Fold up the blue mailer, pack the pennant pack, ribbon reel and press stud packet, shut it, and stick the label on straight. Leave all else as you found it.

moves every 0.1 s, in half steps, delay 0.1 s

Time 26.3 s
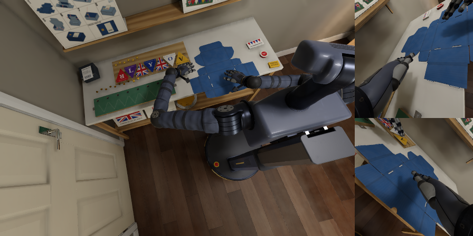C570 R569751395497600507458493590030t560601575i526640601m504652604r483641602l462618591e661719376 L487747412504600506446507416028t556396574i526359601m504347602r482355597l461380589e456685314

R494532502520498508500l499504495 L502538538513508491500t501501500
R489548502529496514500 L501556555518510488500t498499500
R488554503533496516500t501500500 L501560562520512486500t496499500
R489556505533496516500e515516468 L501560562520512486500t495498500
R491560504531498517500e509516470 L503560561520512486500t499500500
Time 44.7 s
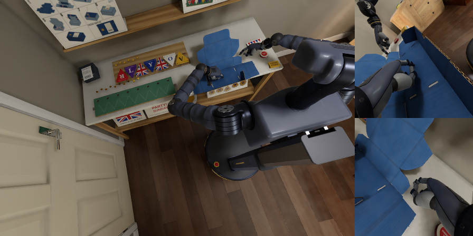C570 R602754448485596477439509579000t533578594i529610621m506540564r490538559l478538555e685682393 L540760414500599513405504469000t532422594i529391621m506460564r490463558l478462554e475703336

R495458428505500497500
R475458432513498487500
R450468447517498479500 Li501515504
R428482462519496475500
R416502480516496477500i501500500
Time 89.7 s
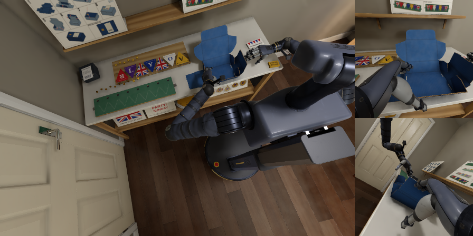C570 R605739433438577487424437485096t515487623i521606624m504607625r488607622l472604603e688698381 L537735404552577537540516410096t516514622i521393624m504392624r488392621l472395602e471710302

R534466489503518479500e563450472 L477480494487528516500
R527466486502522474500 L472484495488530518500
R520466486504524473500 L471486496488532518500
R515466487502524474500 L471488500489532520500
R513468487499524474500 L471488500489532520500
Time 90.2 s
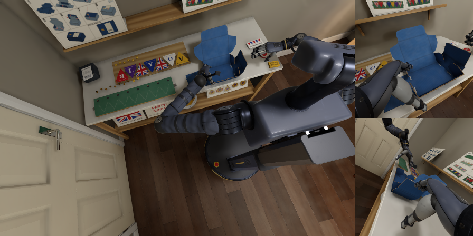C570 R614731430455589499411455499096t515487623i521606624m504607625r488607622l472604603e703685374 L530730402545588514511509401096t516514622i521393624m504392624r488392621l472395602e459693309

R510468486498524475500 L474490501492532520500
R507468486498524475500 L475490502495532521500
R504468485496526476500 L475492502495532521500
R497468485494526477500 L475492502495532521500
R480470482494526480500 L476492504497532521500
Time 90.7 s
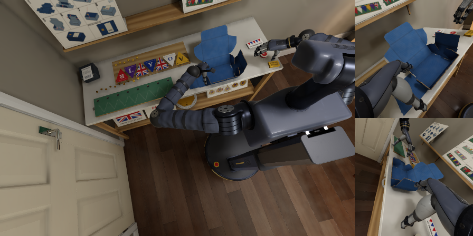C570 R617723427478597505405478522096t515487623i521606624m504607625r488607622l472604603e710672371 L522728402528596496480502402096t516514622i521393624m504392624r488392621l472395602e456683314

R464472479494528480500 L477494506499532523500
R439474474493528483500 L478494507500532522500
R418478471494526485500 L480494506501530519500
R406484472495522489500e433518572 L486498505501518512500
R410490474497516495500e429516566
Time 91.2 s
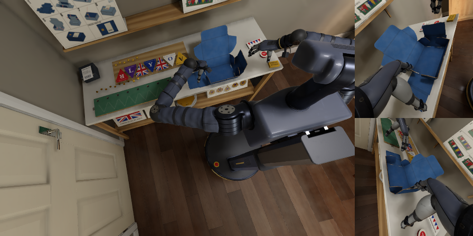C570 R602716420495600502411495545096t515487623i521606624m504607625r488607622l472604603e703671380 L516726403508599490453495412096t516514622i521393624m504392624r488392621l472395602e456681320

R443494483499508498500
L502498499
hold
hold
hold
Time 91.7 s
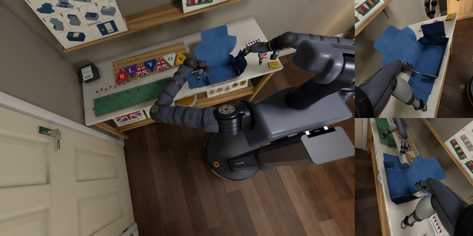C570 R592715417497600502413497550096t516487623i521606624m504607625r488607622l472604603e693674389 L516726403507599490453495412096t516514622i521393624m504392624r488392621l472395602e456680320

hold
R499500498
hold
Lt503498501i500498499
Lt530479503i501489495m500493499r500498499
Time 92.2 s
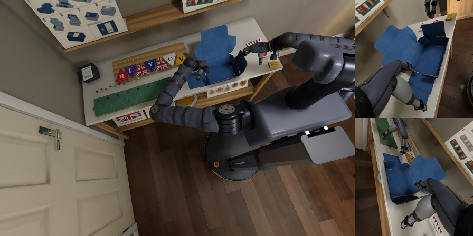C570 R592715417497600502413497550096t516487623i521606624m504607625r488607622l472604603e693674389 L515726403507599490453495412096t516514622i521393624m504392624r488392621l472395602e456680320

Lt555448491i503479488m500483496r499488495l498497498
Lt554421471i505472480m500467487r497479490l494490493
Lt519412455i505476479m501470486r496471482l491487489
Lt488433461m501476483r497482487l491486487
Li501492491m500488489r498490492l494492492
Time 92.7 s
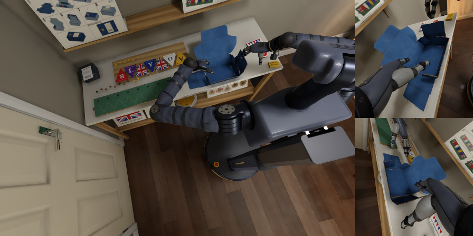C570 R592715417497600502413497550096t516487623i521606624m504607625r488607622l472604603e693674389 L515726403507599490453495412046t578421588i526363604m504356611r484364607l465385595e456680320

Lt488489494i500497497m500496496r499493493
Lt494501504i501505505m500516512r499502502l498498497
Lt491509512i502515512m500573520r502546520l501519512
Lt485515516i502525517m501605484r506594502l510562512
Lt478517513i502516511m501583446r507593455l517580480
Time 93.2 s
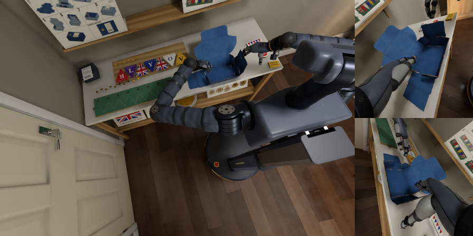C570 R592715417497600502413497550096t516487623i521606624m504607625r488607622l472604603e693674389 L515726403507599490453495412005t555405585i528371611m504400625r484389618l462392598e456680320

Lt481513507i501510505m501536448r505551439l513557453
Lt489507503i500508504l509519460
Lt496503499m500500493r500499488l502500481
Lt499502501i500504502m500499494r500500497
Lt500502501l500500497
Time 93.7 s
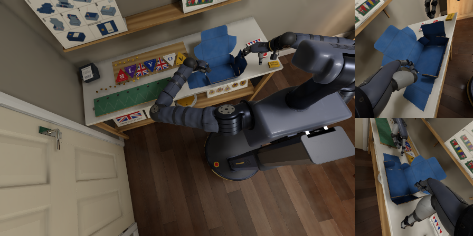C570 R592715417497600502413497550096t516487623i521606624m504607625r488607622l472604603e693674389 L515726403507599490453495412000t533420594i529389621m505460567r490462560l478463557e456680320

L499502506502506503500t500501500r500500499
L498506516505520507500
L499508523507532510500
L499510527508534512500
L502514528510534510500
